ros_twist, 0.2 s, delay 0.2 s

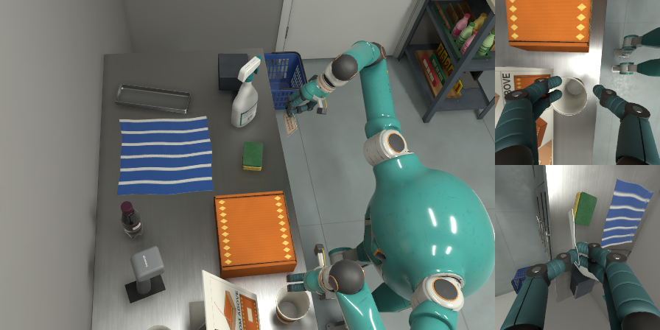R 360 -380 194, 48 -8 -87, 87 12 47, 0, tips 0 -6 144, 12 5 146, -12 5 147. L 422 153 169, 14 -26 -95, -99 1 -15, 46, tips 0 32 145, 12 -31 146, -12 -31 146. Base. Camera 698 478 1307, -13 -51 -85, -99 13 7

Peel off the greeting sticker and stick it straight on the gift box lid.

right_twist: {linear: {x: 0.076, y: 0.241, z: -0.015}, angular: {x: -0.03, y: -0.03, z: 0.00}}
right_gripper: {position: 0.000}
right_thumb: {thumb_x: 0.000, thumb_y: 0.000, thumb_z: 0.000}
right_index: {index_x: 0.000, index_y: 0.000, index_z: 0.000}
right_middle: {middle_x: 0.000, middle_y: 0.000, middle_z: 0.000}
left_twist: {linear: {x: 0.000, y: 0.000, z: 0.000}, angular: {x: 0.00, y: 0.00, z: 0.00}}
left_gripper: {position: 0.046}
left_thumb: {thumb_x: 0.000, thumb_y: 0.000, thumb_z: 0.000}
left_index: {index_x: 0.000, index_y: 0.000, index_z: 0.000}
left_middle: {middle_x: 0.000, middle_y: 0.000, middle_z: 0.000}
cmd_vel: {linear: {x: 0.000, y: 0.000}, angular: {z: 0.00}}
